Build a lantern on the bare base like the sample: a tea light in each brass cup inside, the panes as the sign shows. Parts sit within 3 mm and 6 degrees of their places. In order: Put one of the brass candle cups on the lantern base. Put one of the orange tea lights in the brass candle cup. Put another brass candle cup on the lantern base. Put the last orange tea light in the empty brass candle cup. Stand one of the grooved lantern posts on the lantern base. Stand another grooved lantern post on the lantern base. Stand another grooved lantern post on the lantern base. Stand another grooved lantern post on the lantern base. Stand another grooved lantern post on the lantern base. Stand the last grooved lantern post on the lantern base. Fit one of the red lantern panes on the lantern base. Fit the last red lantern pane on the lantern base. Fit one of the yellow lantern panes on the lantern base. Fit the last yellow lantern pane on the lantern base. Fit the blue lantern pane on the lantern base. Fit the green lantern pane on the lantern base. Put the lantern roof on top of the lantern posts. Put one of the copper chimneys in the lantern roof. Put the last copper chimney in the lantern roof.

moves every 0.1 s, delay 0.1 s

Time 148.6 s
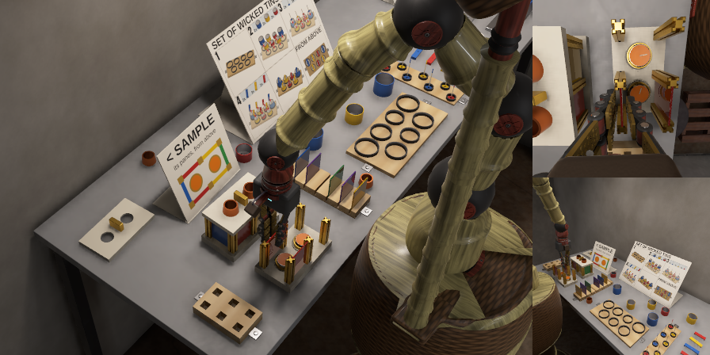C547 R518824507499600501581501441016e576668497

R504473502
R509465506
R522471517
R536485529
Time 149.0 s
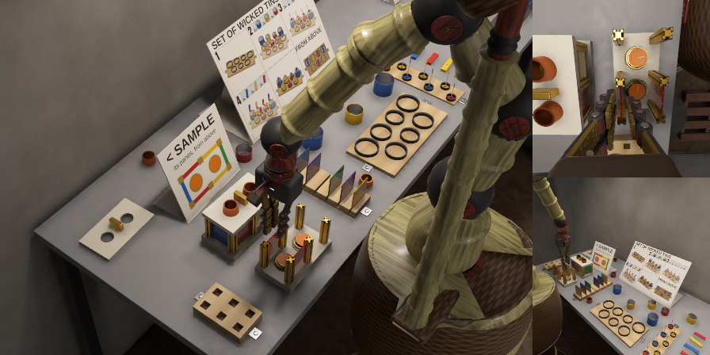C547 R519814508499600501581502441016e585664495

R543495535
R544498536500501499500
R545500536
R545501536
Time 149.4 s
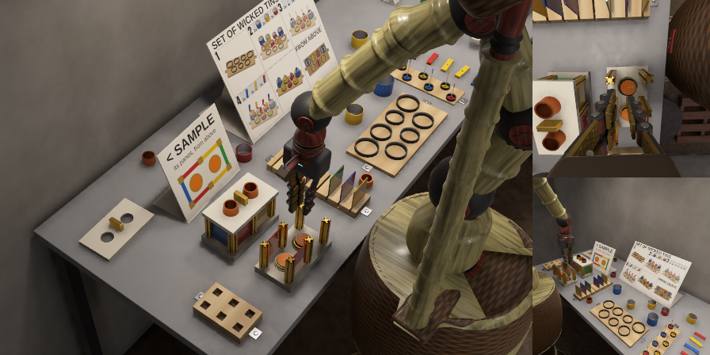C547 R535811521498600500581501441016e598662495

R545502536
R545503536501500499500
R545505535
R543507534
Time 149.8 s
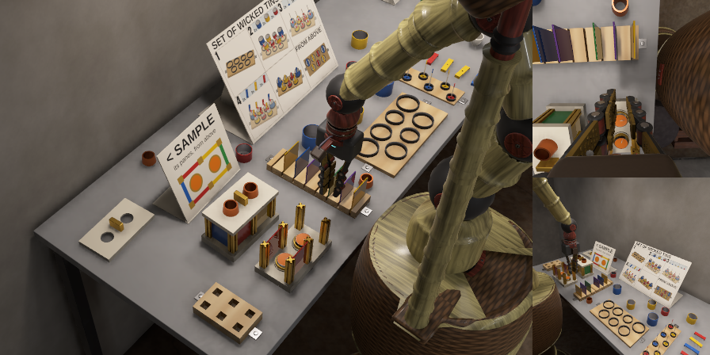C547 R553812536498600499580501440016e604661495

R538510530501500498500
R531514525
R519519514
R508523505
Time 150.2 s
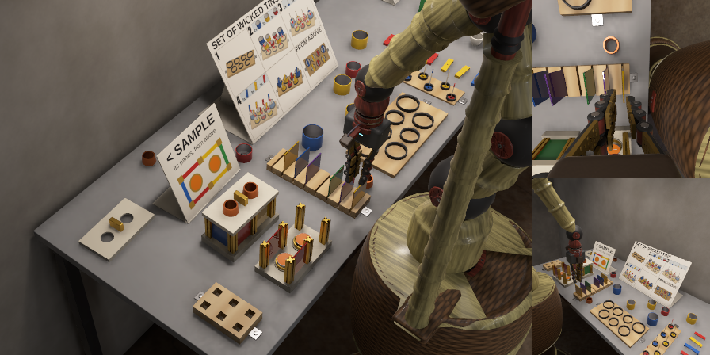C547 R568816548498600499580501440016e603662499

R502522500
R501519499
R501512499
R502506500
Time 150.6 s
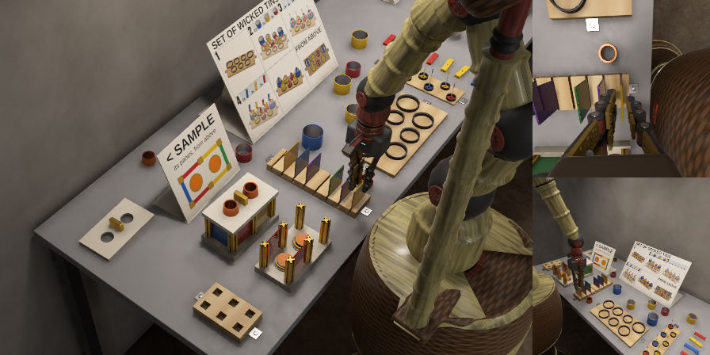C547 R570825550500600499580500440016e598665507

hold
hold
hold
R500499499500500500484
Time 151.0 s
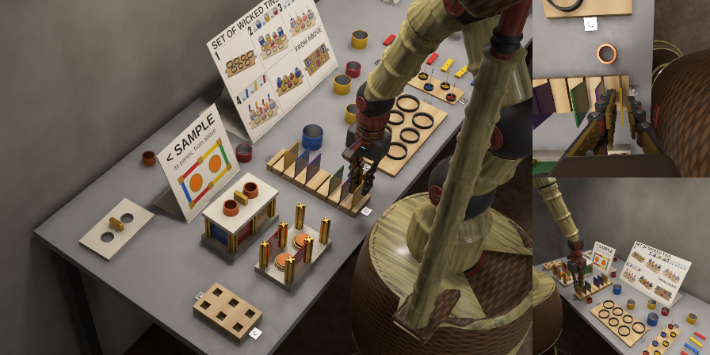C547 R570827550500600500580500440016e597666509

hold
R501499500
hold
hold
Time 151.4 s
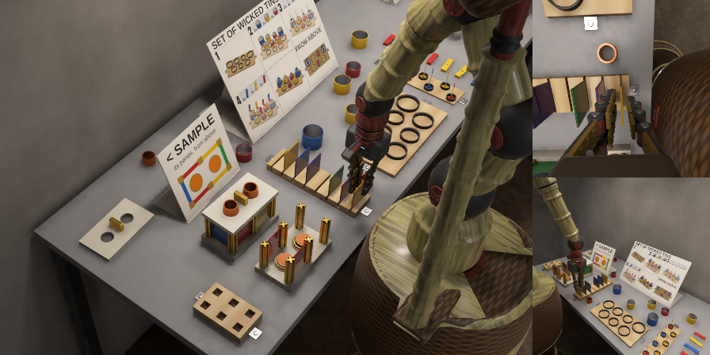C547 R570827550500600500580500440015e597666509

hold
hold
hold
hold
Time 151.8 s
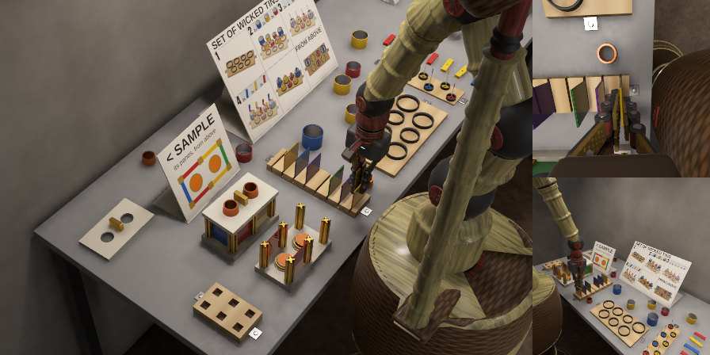C547 R570827550500600500580500440002e597666509

hold
R501496500
R501492500
R501485499
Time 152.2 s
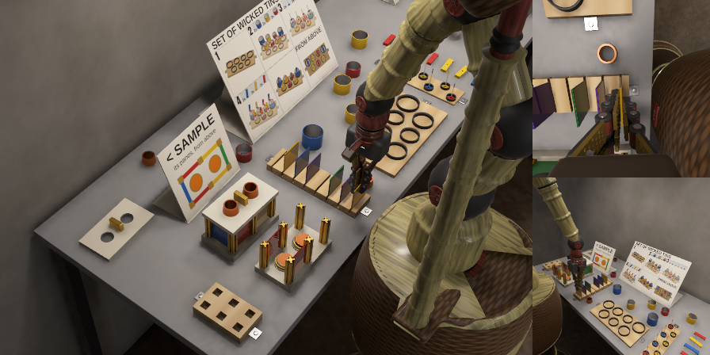C547 R570827550500600500580500440002e597666509

R501477499
R500466500
R499456499
R490454493499500501500
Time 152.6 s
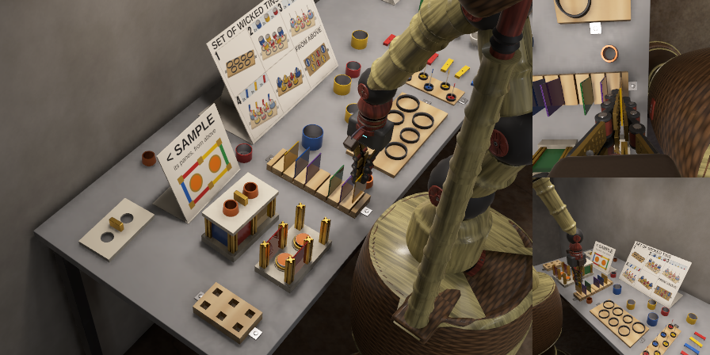C547 R570816549500600500580501440002e602663501

R477459484498500501500
R468469474496500501500
R464478467496500502500
R466486461496500503500
